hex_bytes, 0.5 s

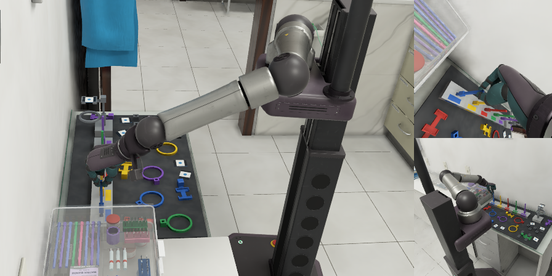R -202 863 1100, -10 95 30, -99 -7 -8, 0, tips 15 35 125, 16 52 126, 7 45 65, -10 42 57, -22 41 52. Base. Camera 1812, 5 54 84, 100 -9 0

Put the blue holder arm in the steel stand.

82080085D800800800FFF7FC7C781B7F283980F800800800800800800800800800800800800
